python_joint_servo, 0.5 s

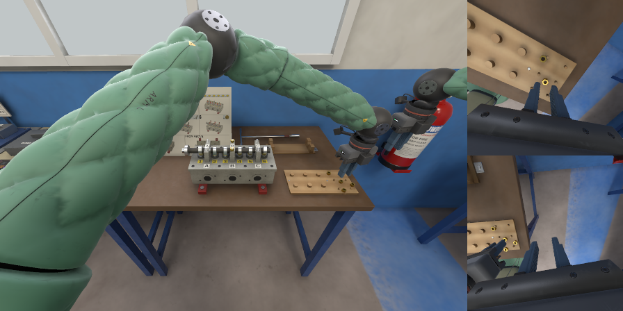R joints -23 115 13 110 108 -71 17, 653 -563 151, 0 0 -100, 14 -99 0, 28. L joints 110 -17 -115 81 -64 64 102, 615 -412 61, 0 0 -100, 25 -97 0, 21. Torso joints 562. Base. Head 0 39. Camera 147 -9 531, 77 0 -64, 0 -100 -1
right.servo_j([-0.406, 2.010, 0.233, 1.927, 1.881, -1.246, 0.304])
right.gripper.move(0.028)
left.servo_j([1.927, -0.297, -2.003, 1.408, -1.109, 1.124, 1.773])
left.gripper.move(0.021)
torso.move(0.562)
base.move(0.000, 0.000, 0.000)
head.move(0.000, 0.682)

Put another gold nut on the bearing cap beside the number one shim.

left.servo_j([1.928, -0.292, -1.995, 1.409, -1.110, 1.133, 2.127])
